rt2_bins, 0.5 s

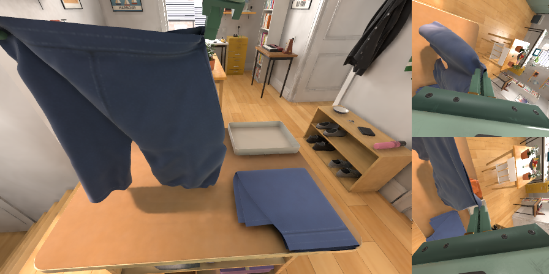R 511 -27 496, 65 11 -75, 76 -4 65, 2. L 511 328 498, 67 -6 -74, 74 2 67, 3. Base. Head -3 38. Camera 177 -4 525, 78 -3 -62, -4 -100 0

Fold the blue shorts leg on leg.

0 122 106 127 121 155 127 247 122 104 122 133 154 128 253 128 128 128 128 128
